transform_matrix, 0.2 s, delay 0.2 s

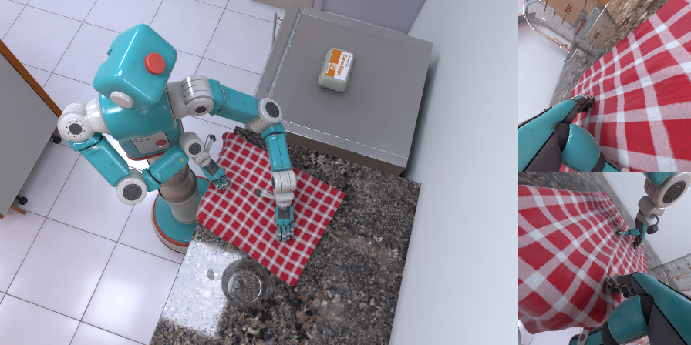R 160 157 921, -2 -1 -100, 83 56 -2, 63, tips 10 -7 81, 14 69 82, 2 71 83, -8 70 80, -18 69 67. L 348 302 908, 0 0 -100, -98 20 0, 63, tips 10 25 70, 13 -87 70, 2 -88 71, -8 -88 68, -20 -83 54. Camera 614 129 2122, -34 12 -93, 27 96 3
right matrix: -0.557 0.830 -0.019 0.160 0.831 0.557 -0.014 0.157 -0.001 -0.023 -1.000 0.921; gripper: 0.063; thumb: 0.010 -0.007 0.081; index: 0.014 0.069 0.082; middle: 0.002 0.071 0.083; ring: -0.008 0.070 0.080; little: -0.018 0.069 0.067
left matrix: -0.204 -0.979 0.001 0.348 -0.979 0.204 0.003 0.302 -0.003 0.000 -1.000 0.908; gripper: 0.063; thumb: 0.010 0.025 0.070; index: 0.013 -0.087 0.070; middle: 0.002 -0.088 0.071; ring: -0.008 -0.088 0.068; little: -0.020 -0.083 0.054

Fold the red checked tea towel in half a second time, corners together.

right matrix: -0.550 0.835 -0.025 0.158 0.835 0.549 -0.022 0.156 -0.005 -0.033 -0.999 0.919; middle: 0.003 0.064 0.085; little: -0.018 0.069 0.068
left matrix: -0.221 -0.975 -0.007 0.348 -0.975 0.221 0.006 0.300 -0.004 0.009 -1.000 0.906; middle: 0.004 -0.085 0.074
